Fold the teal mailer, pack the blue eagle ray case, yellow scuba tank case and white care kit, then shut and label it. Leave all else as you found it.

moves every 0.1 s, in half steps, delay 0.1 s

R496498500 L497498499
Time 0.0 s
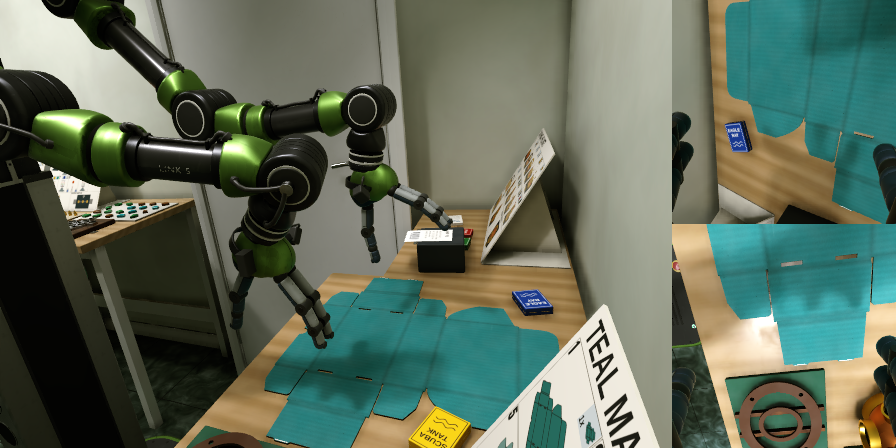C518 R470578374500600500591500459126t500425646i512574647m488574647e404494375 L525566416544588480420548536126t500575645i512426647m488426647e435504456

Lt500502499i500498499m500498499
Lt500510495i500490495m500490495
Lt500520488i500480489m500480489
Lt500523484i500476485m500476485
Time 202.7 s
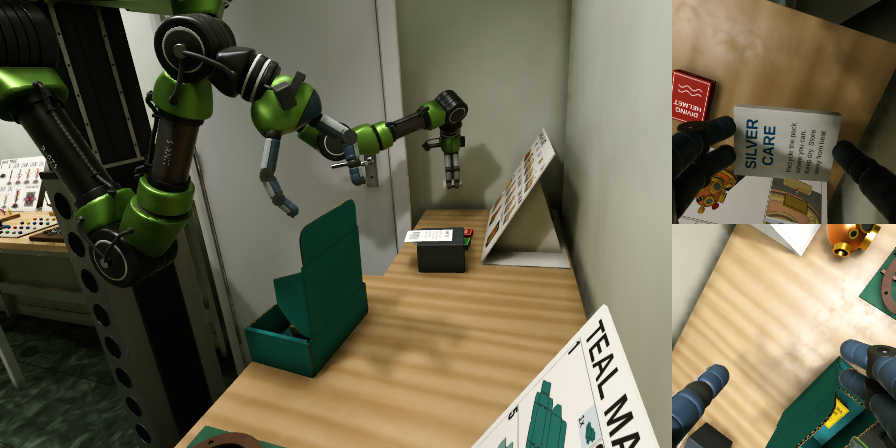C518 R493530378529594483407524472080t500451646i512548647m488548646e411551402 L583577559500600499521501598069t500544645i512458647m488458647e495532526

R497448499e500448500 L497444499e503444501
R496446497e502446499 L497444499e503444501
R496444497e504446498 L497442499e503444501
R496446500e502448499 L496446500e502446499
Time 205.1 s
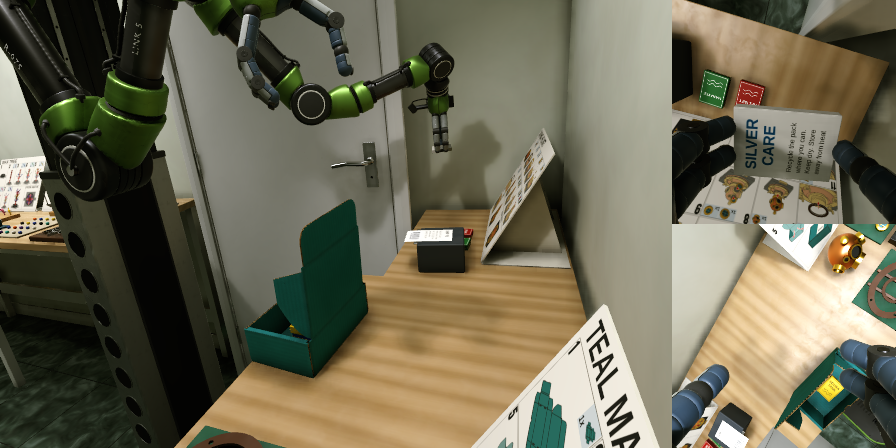C518 R493496378529594483407524472080t500451646i512548647m488548646e410515403 L572548544502600498523501597069t500544645i512458647m488458647e483506519

R497498499 L414528411496504495500
L414526411497506495500
L410526413497506495500
L409526411496506495500
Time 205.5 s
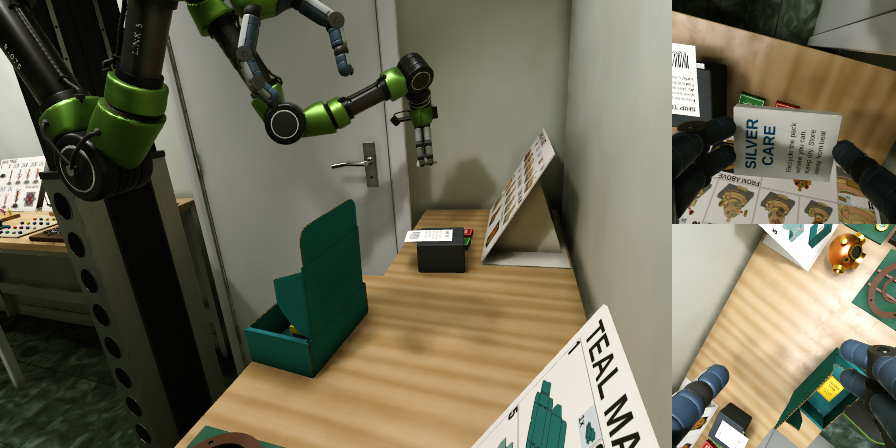C518 R493496378529594483407524472080t500451646i512548647m488548646e410515403 L557553528506600497526502597069t500544645i512458647m488458647e467515513

L409526413496506495500
L409526413495506494500
L409526413495506494500
L409526413495506494500
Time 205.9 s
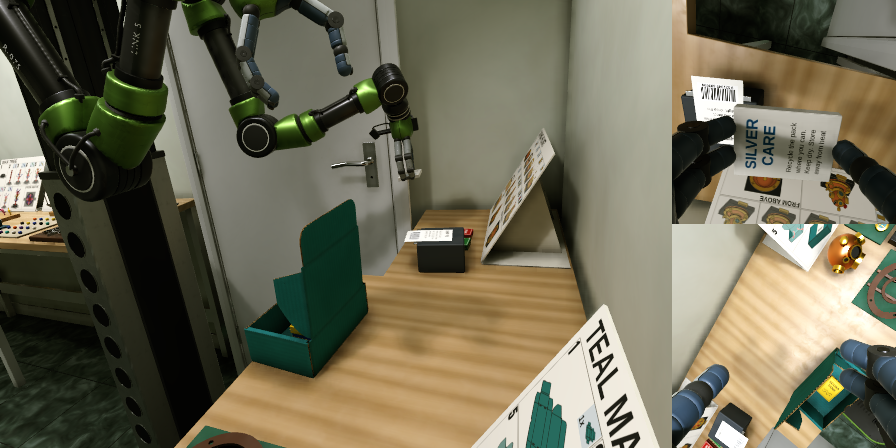C518 R493496378529594483407524472080t500451646i512548647m488548646e410515403 L542558513509599494529503596069t500544645i512458647m488458647e450521511

L409526415493508495500
L409526415493508495500
L408526416493508495500
L408524416493508495500
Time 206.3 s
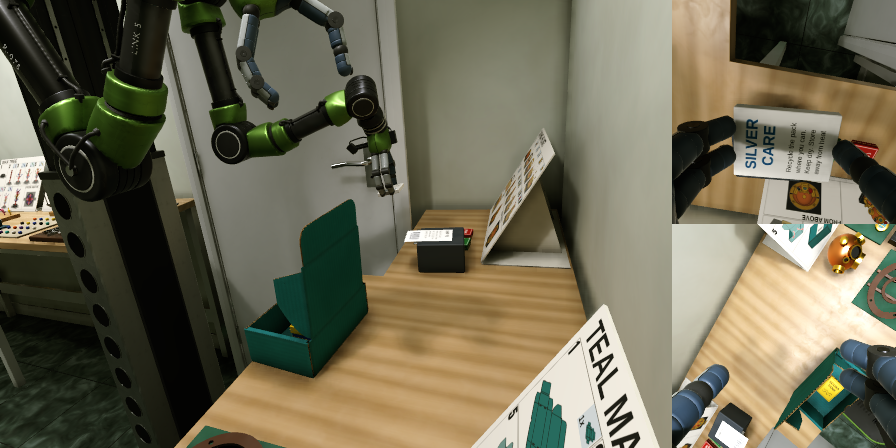C518 R493496378529594483407524472080t500451646i512548647m488548646e410515403 L527562498513599491533505594069t500544645i512458647m488458647e434523511

L408524416493508495500
L408526416493508495500
L409526415493508495500
L409526415493508495500
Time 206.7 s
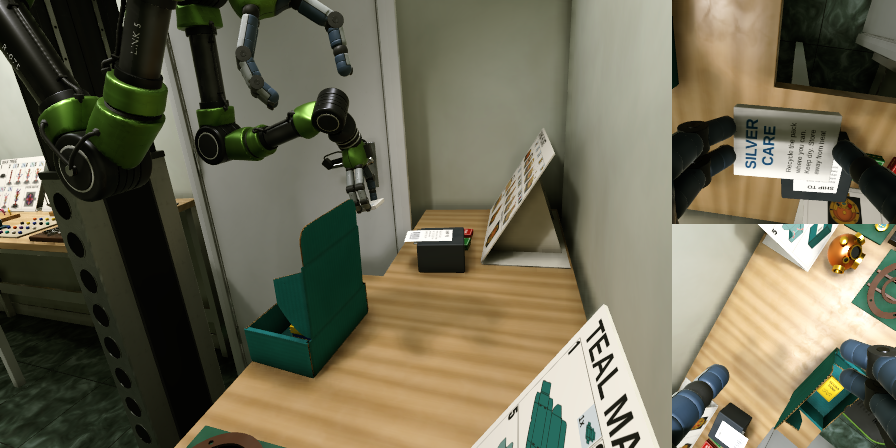C518 R493496378529594483407524472080t500451646i512548647m488548646e410515403 L509567482517598487538506592069t500544645i512458647m488458647e420523519

L411526414490510494500
L411526414490510494500
L410528413491510495500
L414528411493510495500
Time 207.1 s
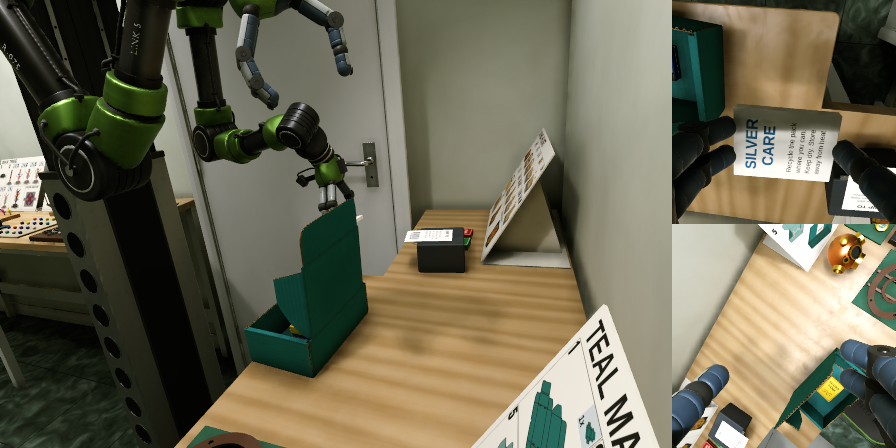C518 R493496378529594483407524472080t500451646i512548647m488548646e410515403 L496571469520596482543508590069t500544645i512458647m488458647e418522524

L417528407493510495500
L422528405492510493500
L430530398494508492500
L439532394496508491500
